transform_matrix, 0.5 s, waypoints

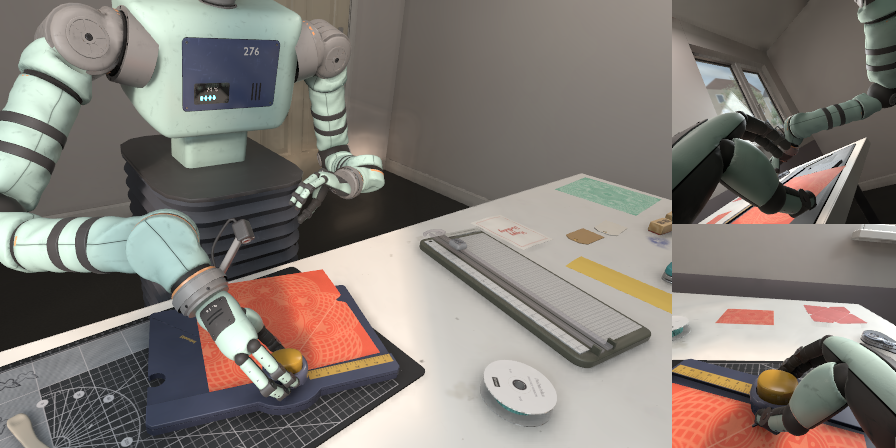R 589 -159 773, 30 60 -74, 93 -37 7, 38, tips 13 14 104, 17 64 105, 4 65 105. L 316 35 824, 11 -81 -57, -41 49 -77, 50, tips 13 -8 104, 18 -70 106, 4 -70 105. Camera 911 -357 1143, -70 56 -43, 60 80 7
right matrix: 0.229 0.927 0.297 0.589 0.712 -0.368 0.598 -0.159 0.664 0.075 -0.744 0.773; gripper: 0.038; thumb: 0.013 0.014 0.104; index: 0.017 0.064 0.105; middle: 0.004 0.065 0.105
left matrix: -0.905 -0.410 0.110 0.316 -0.320 0.488 -0.812 0.035 0.280 -0.770 -0.573 0.824; gripper: 0.050; thumb: 0.013 -0.008 0.104; index: 0.018 -0.070 0.106; middle: 0.004 -0.070 0.105

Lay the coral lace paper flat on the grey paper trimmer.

right matrix: 0.138 0.966 0.217 0.503 0.732 -0.247 0.634 -0.158 0.667 0.072 -0.742 0.772; gripper: 0.023; thumb: 0.015 0.040 0.097; index: 0.017 0.046 0.101; middle: 0.004 0.056 0.103
left matrix: -0.905 -0.410 0.111 0.316 -0.320 0.488 -0.812 0.035 0.279 -0.771 -0.573 0.824; thumb: 0.012 -0.008 0.105
